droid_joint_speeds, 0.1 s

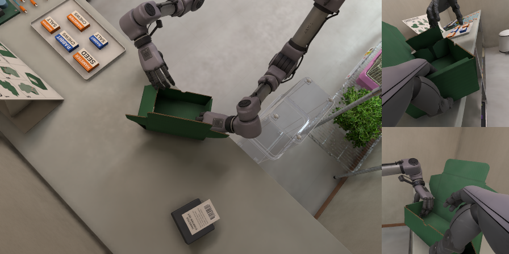R joints 28 -2 93 60 -91 -28, 561 -45 988, -14 57 -81, 58 71 40, 82, tips 15 -2 124, 25 95 126, 5 95 125, -15 96 122, -38 95 107. L joints 25 6 85 51 -91 -45, 552 165 873, -11 -26 -96, -54 82 -17, 12, tips 16 -35 123, 22 -61 125, 5 -63 125, -12 -63 121, -32 -64 109. Torso joints 477. Base. Camera 975 252 1961, -31 -10 -95, -64 76 13

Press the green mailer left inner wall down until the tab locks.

[-0.27, -0.16, 0.23, -0.54, 0.84, 0.17, 0.15, 0.000, 0.000, 0.000, 0.000, 0.000, 0.000, 0.000, 0.000, 0.000, 0.000, 0.000, 0.000, 0.000, 0.000, 0.000, 0.00, 0.00, 0.00, 0.00, 0.00, 0.00, 1.00, 0.000, 0.000, 0.000, 0.000, 0.000, 0.000, 0.000, 0.000, 0.000, 0.000, 0.000, 0.000, 0.000, 0.000, 0.000, 0.000, 0.000, 0.000, 0.00]
